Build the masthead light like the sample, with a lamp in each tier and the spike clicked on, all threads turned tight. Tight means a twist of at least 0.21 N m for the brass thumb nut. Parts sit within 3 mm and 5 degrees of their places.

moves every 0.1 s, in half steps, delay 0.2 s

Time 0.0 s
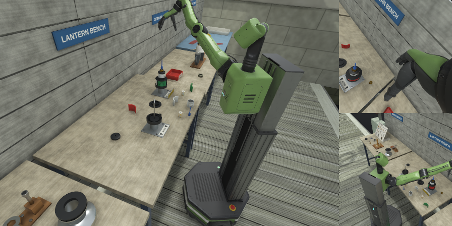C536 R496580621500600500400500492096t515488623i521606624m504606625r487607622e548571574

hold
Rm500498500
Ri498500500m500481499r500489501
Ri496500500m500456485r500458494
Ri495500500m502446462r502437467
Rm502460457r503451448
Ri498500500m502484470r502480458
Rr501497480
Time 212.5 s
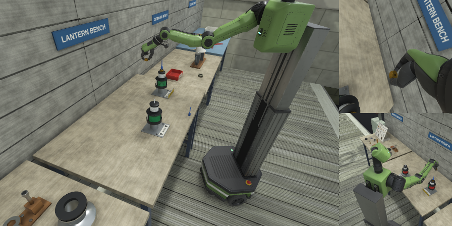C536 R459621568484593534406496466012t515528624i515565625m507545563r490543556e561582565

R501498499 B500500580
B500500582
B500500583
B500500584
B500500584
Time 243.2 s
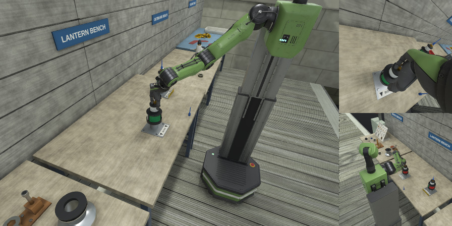C536 R483642459497600491455507589034t515511624i518578625m506544574r490540566e548590495

R502500513503502500500i497504499
R503500511503502500500i499493500
R504502507i500489501
R506500505503500500500i501490501
R507500507503500500500i500492500
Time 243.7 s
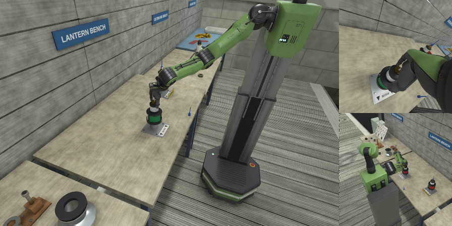C536 R482643464497600494456504590041t515511624i515590625m506544574r490540566e547590497

R512500508503502500500i500491500
R514500505503502500500i499492500
R516500501i499492500
R515500498503502500500i499491500
R515500498
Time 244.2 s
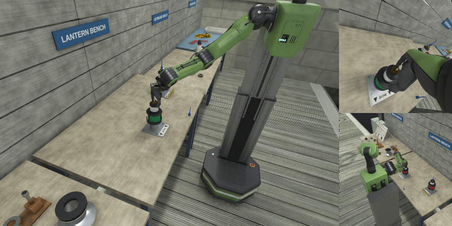C536 R484643466497600496456502590039t515511624i516586625m506544574r490540566e548591499

R514500497i500490500
R514500494i501490500
R514500491
R512500490500502497500
R509498487
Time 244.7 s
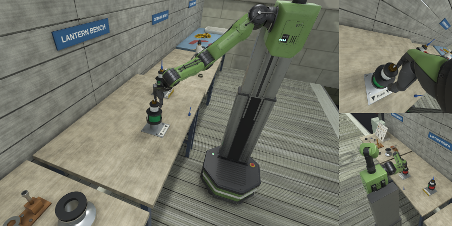C536 R487643466497600498457501590037t515511624i514583625m506544574r490540566e549593500

R505498486497500500500i502493499
R501498484497498500500
R500498486497498500500i502496500
R495498487497498500500i502499500
R491500486497498500500
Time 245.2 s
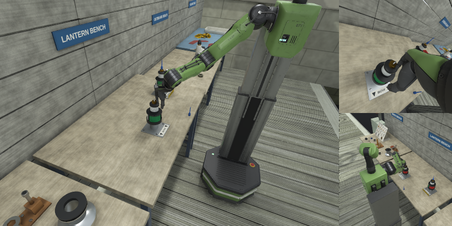C536 R489643464498600496458502591034t515511624i515577625m506544574r490540566e550593498

R488500486496498499500i502502500
R485500489496498502500i502504501
R484500493i502506501
R484500496497498500500i502508501
R483500498497498500500i501510501
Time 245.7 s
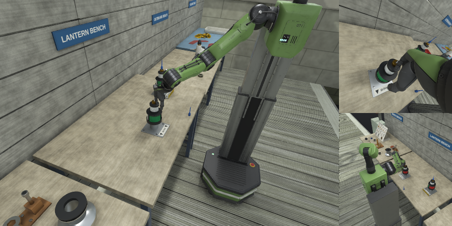C536 R488642461498600494457505590033t515511624i515574625m506544574r490540566e549592496

R483502501i501511501
R483502503499498501500i500513501
R482502505499498501500i500514500
R482504508499498501500i500515500
R483504512i500517500
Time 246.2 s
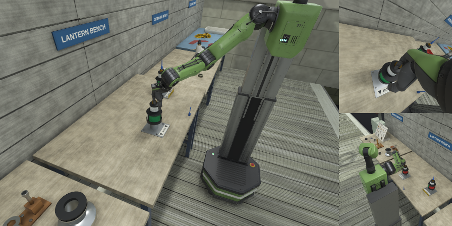C536 R485642459498600492456507590033t515511624i516575625m506544574r490540566e549590495

R485502516501500501500i500519499
R485502519i499520499
R488502522i498522499
R495502523503502500500i498524499
R504504523504502498500i497518498
